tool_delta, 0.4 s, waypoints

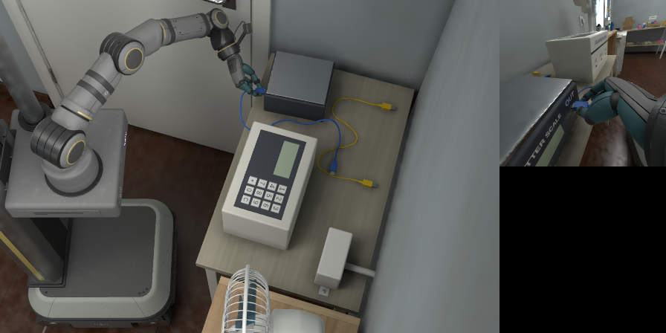R 21 1687 1043, 77 62 -19, -24 0 -97, 0, tips 10 38 101, 12 59 105, 6 37 53. Base. Camera 1742, 0 90 43, 100 0 0

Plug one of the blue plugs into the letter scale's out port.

R498500496500501499500t500500500m500500500 B500500500
